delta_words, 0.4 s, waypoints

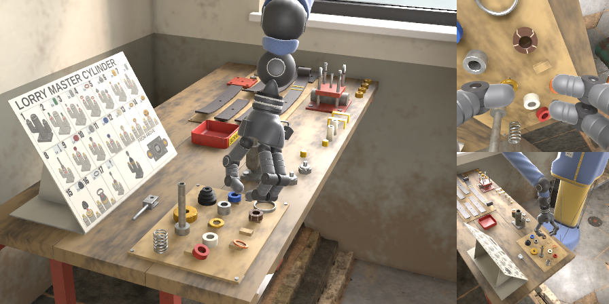R 47 557 1011, -20 93 -29, 59 -12 -80, 36, tips 0 -30 159, 15 28 160, -15 28 160. Base. Camera 629, 1 41 91, 100 -2 0

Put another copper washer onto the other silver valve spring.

R left 14 down 28 near 71 tipnear 6 cw 6 tipleft 1 open 1t500500500i500500500m500500500 B500500500
